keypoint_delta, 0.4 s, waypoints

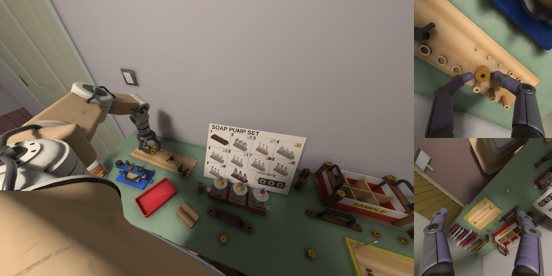R 408 270 -70, 0 100 0, -38 0 92, 126, tips 0 -74 146, 0 74 147. L -317 592 542, -1 100 0, -96 -1 -29, 37, tips 0 27 146, 0 -26 146. Base. Head 38 42. Camera 626, 0 67 74, 100 0 0

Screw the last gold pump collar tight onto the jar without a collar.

R500500500t500500500i500500500 L500506500504500503495500500t500498500i500502500 B500500500
